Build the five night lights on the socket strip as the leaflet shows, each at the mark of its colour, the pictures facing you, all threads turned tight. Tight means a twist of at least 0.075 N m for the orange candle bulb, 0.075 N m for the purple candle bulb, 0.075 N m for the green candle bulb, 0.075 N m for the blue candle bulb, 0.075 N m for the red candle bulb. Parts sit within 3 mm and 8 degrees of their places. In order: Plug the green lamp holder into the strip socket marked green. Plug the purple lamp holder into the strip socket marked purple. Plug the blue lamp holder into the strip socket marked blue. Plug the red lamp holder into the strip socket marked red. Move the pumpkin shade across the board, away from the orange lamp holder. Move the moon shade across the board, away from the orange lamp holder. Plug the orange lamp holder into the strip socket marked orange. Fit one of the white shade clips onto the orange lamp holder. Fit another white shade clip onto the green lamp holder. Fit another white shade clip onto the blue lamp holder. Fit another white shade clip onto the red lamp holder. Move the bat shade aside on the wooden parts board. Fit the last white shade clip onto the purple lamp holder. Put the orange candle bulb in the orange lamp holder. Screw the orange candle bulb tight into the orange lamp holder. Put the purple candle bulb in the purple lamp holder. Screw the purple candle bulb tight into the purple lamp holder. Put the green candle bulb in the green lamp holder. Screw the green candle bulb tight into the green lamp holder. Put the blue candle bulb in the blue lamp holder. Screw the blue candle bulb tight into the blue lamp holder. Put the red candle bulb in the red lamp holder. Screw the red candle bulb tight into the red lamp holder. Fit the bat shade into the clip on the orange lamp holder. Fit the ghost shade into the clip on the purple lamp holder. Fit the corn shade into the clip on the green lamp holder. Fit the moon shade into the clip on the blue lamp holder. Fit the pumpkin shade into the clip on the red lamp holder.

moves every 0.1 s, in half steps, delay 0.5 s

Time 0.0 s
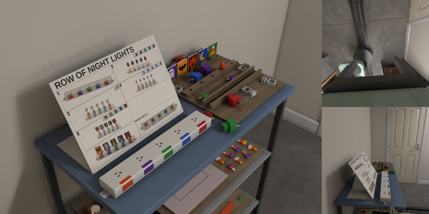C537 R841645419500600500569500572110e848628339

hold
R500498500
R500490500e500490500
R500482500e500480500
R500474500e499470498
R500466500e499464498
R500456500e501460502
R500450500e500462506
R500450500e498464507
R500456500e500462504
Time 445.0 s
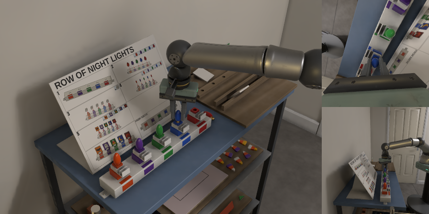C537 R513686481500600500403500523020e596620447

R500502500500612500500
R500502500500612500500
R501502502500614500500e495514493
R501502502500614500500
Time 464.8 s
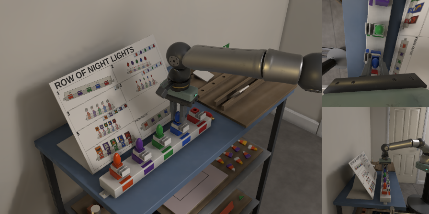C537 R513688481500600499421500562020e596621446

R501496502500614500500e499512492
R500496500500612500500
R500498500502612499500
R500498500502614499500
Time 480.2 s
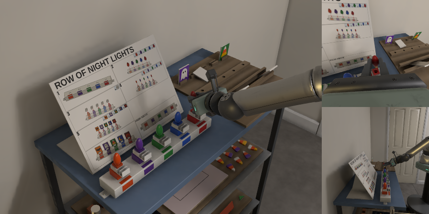C537 R526678499462545581587488548020e616603415

R499502498483438494500e485490555
R499504498486438497500
R499502498486438501500
R499500496484438504500
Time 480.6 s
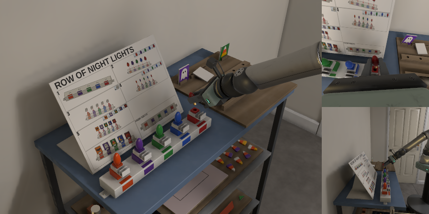C537 R525679499439564546551489585020e620592424

R500500500484438508500
R502500499485438512500
R504500499484438515500
R504500499483440517500
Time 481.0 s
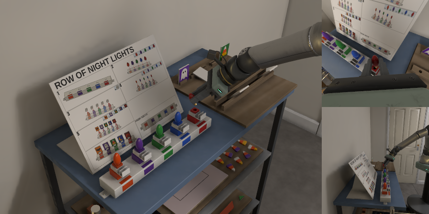C537 R525680498429570506507498600020e617590435

R504502499483442522500e467558586
R506502498482444524500
R506504498483452524500
R504504500485460521500
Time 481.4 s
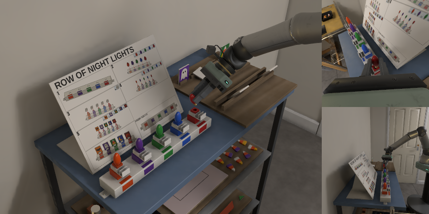C537 R526679497431564465460507591020e611593453

R504504499487470516500
R503504501491482510500
hold
R499502498498498501500
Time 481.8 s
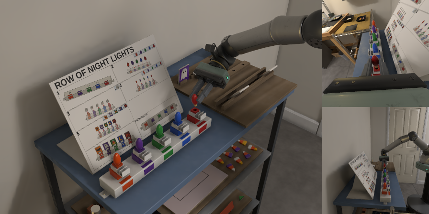C537 R527680497446547431424508565020e604604472

hold
hold
hold
hold
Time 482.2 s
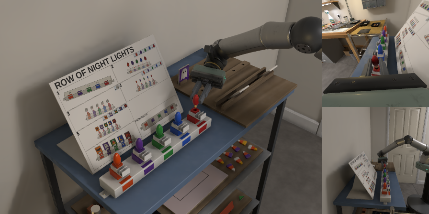C537 R528680497456536418413504548020e602614483

R499502503
R499506503
R501508502
R500510500499500503500
R500510500e495510498
R500510500500500500500
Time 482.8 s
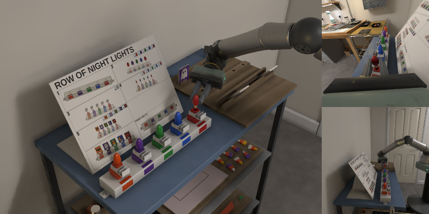C537 R528681497456535417412505548020e602615483

R500508500
R501506502
R501506502
hold
